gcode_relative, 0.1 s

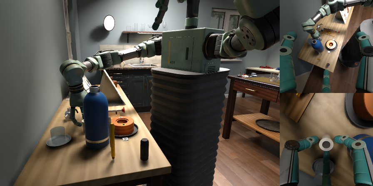R 575 -134 60, -17 -5 -98, 23 97 -9, 44, tips 0 -30 147, 26 15 146, -25 15 147. L 446 144 514, 5 -74 -67, -91 -31 28, 142, tips 0 82 147, 71 -41 147, -71 -41 147. Base. Camera 811 599 391, -58 -77 -26, -80 60 1

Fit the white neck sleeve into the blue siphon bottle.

T1 G91 G1 X0.0 Y0.0 Z0.0 A0.0 B0.0 C0.0 S46.5
